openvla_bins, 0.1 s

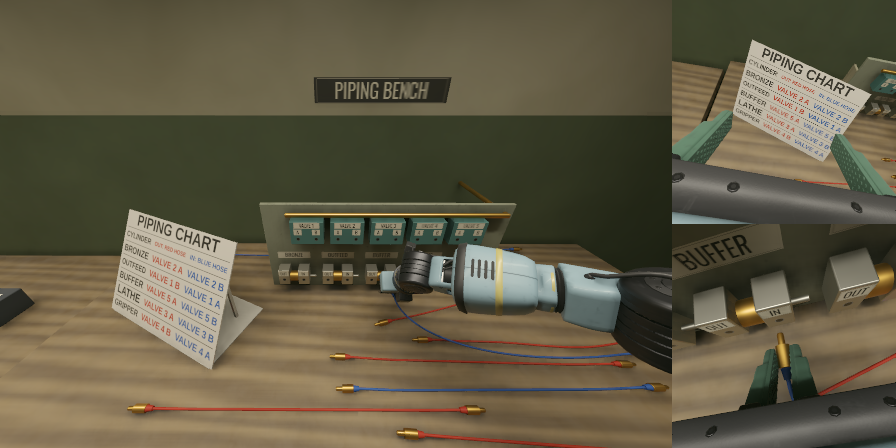R 167 191 652, -1 44 90, 100 2 0, 15. L -516 38 240, 9 7 99, 99 6 -9, 110. Base. Camera 1403, 0 -87 -49

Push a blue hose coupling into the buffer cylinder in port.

129 127 128 128 128 128 0 128 128 128 128 128 128 255 128 128 128
